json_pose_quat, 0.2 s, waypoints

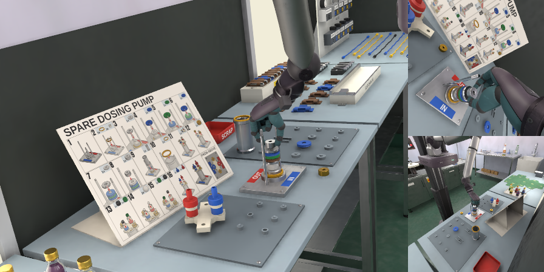R 489 1 915, 2 -26 -96, 99 11 -1, 12, tips 18 26 124, 16 63 124, 6 44 67, -10 40 59, -21 40 54. Base. Camera -12 1119 1369, 50 -80 -32, -86 -49 -13
{"arm": {"position": [0.489, 0.001, 0.915], "rotation": [0.097, 0.660, 0.740, -0.091], "gripper": 0.012, "thumb": [0.018, 0.026, 0.124], "index": [0.016, 0.063, 0.124], "middle": [0.006, 0.044, 0.067], "ring": [-0.010, 0.040, 0.059], "little": [-0.021, 0.040, 0.054]}, "base": [0.000, 0.000, 0.000]}

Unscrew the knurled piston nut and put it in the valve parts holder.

{"arm": {"position": [0.489, 0.003, 0.915], "rotation": [0.050, 0.457, 0.888, -0.025], "gripper": 0.000, "thumb": [0.016, 0.038, 0.121], "index": [0.018, 0.052, 0.121], "middle": [0.006, 0.044, 0.064], "ring": [-0.010, 0.041, 0.058], "little": [-0.021, 0.040, 0.052]}}
